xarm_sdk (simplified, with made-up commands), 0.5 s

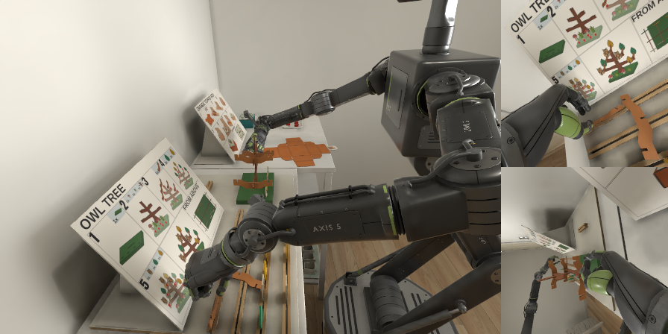R 543 -189 123, -43 87 26, 59 48 -65, 0, tips 33 78 95, 29 110 121, 5 40 64, -10 38 59, -22 38 55. L 528 492 75, 6 -7 -100, -100 -6 -5, 16, tips 15 -31 124, 24 -62 125, 6 -62 126, -10 -40 66, -21 -39 59. Base. Camera 339 877 554, 20 -87 -44, -98 -19 -7
right.set_servo_cartesian([543.3, -189.1, 122.6, -68.2, -46.0, 10.2])
right.set_gripper_position(0)
right.move_thumb(32.8, 77.9, 94.8)
right.move_index(28.7, 109.9, 121.1)
right.move_middle(5.2, 39.8, 64.0)
right.move_ring(-9.9, 37.7, 58.5)
right.move_little(-22.1, 37.6, 54.6)
left.set_servo_cartesian([527.6, 492.0, 75.3, -176.9, -4.2, -86.7])
left.set_gripper_position(145)
left.move_thumb(15.0, -31.0, 124.5)
left.move_index(23.6, -62.3, 125.2)
left.move_middle(6.4, -62.5, 125.6)
left.move_ring(-9.9, -40.2, 65.9)
left.move_little(-21.1, -38.8, 59.5)
base.move(0.0, 0.0, 0.0)

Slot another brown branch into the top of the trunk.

right.set_servo_cartesian([542.2, -190.3, 121.5, -68.1, -46.0, 10.1])
right.move_thumb(32.8, 77.8, 94.7)
right.move_index(28.8, 109.8, 121.2)
right.move_middle(5.0, 39.1, 64.4)
right.move_ring(-9.9, 37.8, 59.2)
right.move_little(-21.9, 37.6, 54.5)
left.set_servo_cartesian([528.3, 489.7, 74.6, -176.8, -4.1, -86.8])
left.set_gripper_position(144)
left.move_thumb(14.7, -31.1, 124.5)
left.move_index(24.0, -62.5, 125.2)
left.move_middle(6.4, -62.2, 125.5)
left.move_ring(-10.0, -40.5, 65.6)
left.move_little(-20.8, -38.8, 59.5)
base.move(-0.1, 0.0, 0.0)
